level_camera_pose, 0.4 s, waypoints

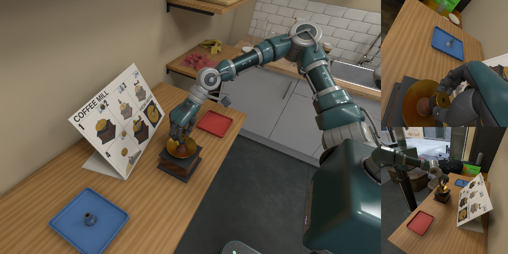R 17 506 492, -1 100 0, -73 -1 -68, 24, tips 15 26 125, 24 64 126, 6 67 125, -10 40 66, -22 39 60. Base. Camera 675, 6 68 73, 100 -9 0
R504626373499600500427499432024t500500500i500500500m500500500r500500500l500500500 B500500500

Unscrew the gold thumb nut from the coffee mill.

R504627374499600500499500400008t500515495i499493497m500492497r500500495l501500495
